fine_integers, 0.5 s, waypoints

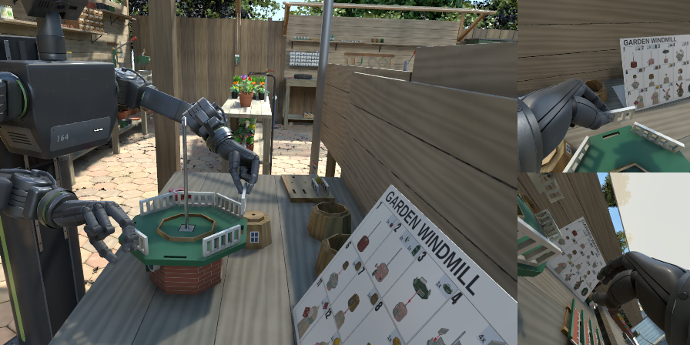R 538 -326 167, 72 -22 -66, 70 22 68, 23, tips 13 22 104, 20 57 106, 6 57 106, -8 34 56, -18 33 50. L 631 -64 199, 28 -58 -77, -90 -43 -1, 0, tips 12 -33 104, 13 -46 106, 6 -38 53, -8 -35 47, -18 -35 43. Base. Camera 914 -704 462, -35 89 -31, 93 38 4
53797,-32571,16749,15371,17524,4308,2264,1280,2163,10437,2039,5694,10578,563,5679,10567,-846,3399,5564,-1811,3309,4988,63104,-6402,19918,22458,-14204,8178,0,1226,-3304,10425,1347,-4639,10559,567,-3819,5314,-806,-3544,4737,-1837,-3492,4261,0,0,0

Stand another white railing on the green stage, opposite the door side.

53802,-32542,16747,15359,17528,4300,2313,1279,2172,10438,2032,5747,10573,561,5684,10564,-848,3404,5579,-1758,3335,4913,63046,-6905,16707,22435,-14226,8242,25,1329,-4616,9963,1552,-3328,10051,566,-3820,5305,-818,-3471,4814,-1813,-3496,4251,-7,-18,-1
